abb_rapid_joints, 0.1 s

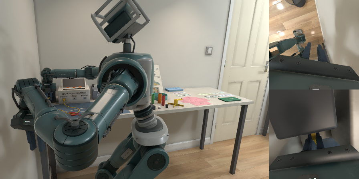R joints 70 45 -64 54 -122 87 -99, 587 -473 44, 8 -25 -97, -96 -27 -1, 14. L joints 49 70 -45 129 86 -101 128, 339 287 108, -1 -4 -100, 97 -25 0, 23. Torso joints 326. Base. Camera 57 863 460, -8 -97 -24, -100 7 3
T_ROB_R: MoveAbsJ [69.8,45.0,-64.4,54.5,-122.5,87.5,-99.4], vmax, fine, tool0;
T_ROB_R: g_MoveTo 13.8;
T_ROB_L: MoveAbsJ [48.8,70.5,-44.9,128.9,85.6,-100.7,128.3], vmax, fine, tool0;
T_ROB_L: g_MoveTo 22.8;
Set_torso [325.6];
Set_base [0.0,0.0,0.0];

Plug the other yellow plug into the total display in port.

T_ROB_R: MoveAbsJ [70.2,44.6,-64.6,52.6,-122.9,87.0,-100.6], vmax, fine, tool0;
T_ROB_R: g_MoveTo 0.0;
T_ROB_L: MoveAbsJ [48.9,70.3,-45.0,128.9,85.6,-100.8,128.4], vmax, fine, tool0;
Set_base [0.1,-0.1,0.0];
